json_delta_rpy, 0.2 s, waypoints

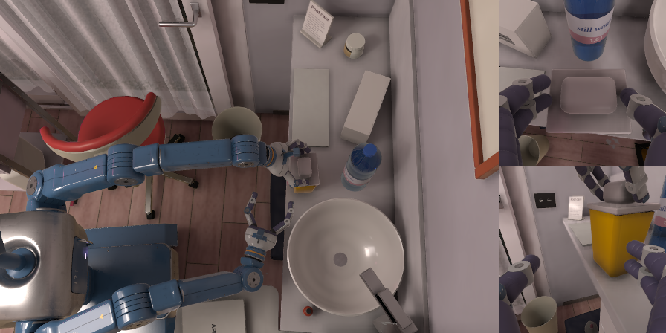R 750 147 79, 37 93 -4, 93 -37 3, 95, tips 0 -57 145, 12 55 147, -12 55 147. L 849 232 149, 68 2 -74, -4 -100 -7, 76, tips 0 51 145, 12 -43 147, -12 -42 147. Camera 746 -169 1416, -4 31 -95, 100 -6 -6

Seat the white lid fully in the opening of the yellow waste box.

{"right": {"position": {"x": 0.2, "y": 0.2, "z": -0.1}, "thumb": {"thumb_x": 0.0, "thumb_y": -0.2, "thumb_z": 0.0}, "index": {"index_x": 0.0, "index_y": 0.4, "index_z": 0.0}, "middle": {"middle_x": 0.0, "middle_y": 0.4, "middle_z": 0.0}}, "left": {"position": {"x": -0.1, "y": 0.5, "z": 1.1}, "rotation": {"roll": -0.1, "pitch": 0.0, "yaw": 0.0}, "grip": 0.62, "thumb": {"thumb_x": 0.0, "thumb_y": -4.4, "thumb_z": 0.0}, "index": {"index_x": 0.0, "index_y": -2.5, "index_z": -0.1}, "middle": {"middle_x": 0.0, "middle_y": -9.2, "middle_z": -0.6}}}
